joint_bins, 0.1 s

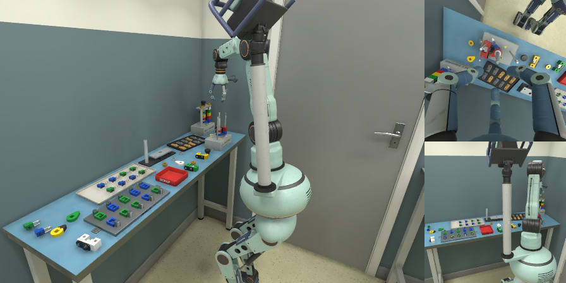R joints 40 2 94 4 75 -120, 330 -264 304, 0 -4 -100, 18 98 -4, 49, tips 0 -33 147, 28 16 146, -28 16 146. Torso joints 244. Base. Camera -302 1072 597, 42 -83 -36, -89 -46 3

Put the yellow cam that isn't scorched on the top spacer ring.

129 134 114 127 137 138 87 128 128 128 128 128 128 128 128 128 128 128 128 128
